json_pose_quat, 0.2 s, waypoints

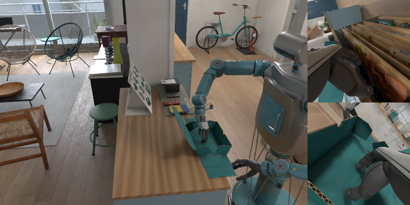R 512 -25 877, 6 1 -100, -1 100 1, 62, tips 16 8 124, 21 83 125, 4 85 125. L 401 229 838, 86 -3 -51, 10 99 10, 63, tips 15 -8 124, 21 -86 126, 4 -85 125. Base. Camera 876 1012 1737, -7 -86 -50, -100 9 -2
{"right": {"position": [0.512, -0.025, 0.877], "rotation": [0.030, -0.005, 1.000, 0.004], "gripper": 0.062, "thumb": [0.016, 0.008, 0.124], "index": [0.021, 0.083, 0.125], "middle": [0.004, 0.085, 0.125]}, "left": {"position": [0.401, 0.229, 0.838], "rotation": [0.496, 0.067, 0.865, 0.020], "gripper": 0.063, "thumb": [0.015, -0.008, 0.124], "index": [0.021, -0.086, 0.126], "middle": [0.004, -0.085, 0.125]}, "base": [0.000, 0.000, 0.000]}

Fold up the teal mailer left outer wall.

{"right": {"position": [0.510, -0.026, 0.861], "rotation": [0.027, -0.010, 1.000, -0.009], "gripper": 0.063, "thumb": [0.015, 0.010, 0.124], "index": [0.022, 0.091, 0.126], "middle": [0.004, 0.085, 0.126]}, "left": {"position": [0.424, 0.226, 0.824], "rotation": [0.499, -0.005, 0.866, 0.006], "thumb": [0.016, -0.008, 0.124], "middle": [0.004, -0.086, 0.125]}, "base": [0.000, -0.001, 0.001]}
